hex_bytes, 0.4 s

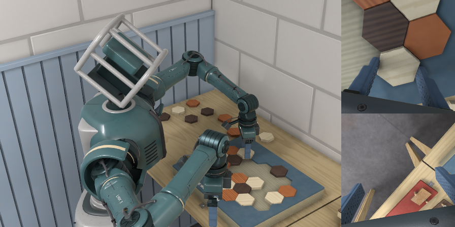R 80 889 1005, 0 100 0, 12 0 99, 110. L 245 1085 1546, 0 100 1, -4 -1 100, 57. Base. Camera 1153, -2 51 86, 100 4 0

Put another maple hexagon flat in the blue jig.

8008008008008008000007FF80485C80080080057E800800800
